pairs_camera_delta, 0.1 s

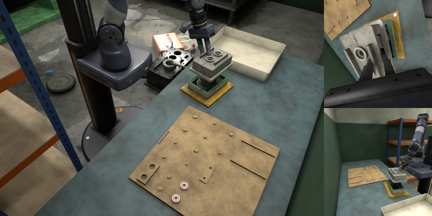R 200 -254 1083, 29 83 48, -65 -20 73, 27. Base. Camera 811, 0 -68 -73

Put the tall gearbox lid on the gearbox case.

position x=-1 y=+13 z=+13 rotation rx=-0.5 ry=+0.3 rz=-0.2 grip=-27 | base forward=+0 left=+0 turn_left=+0.0
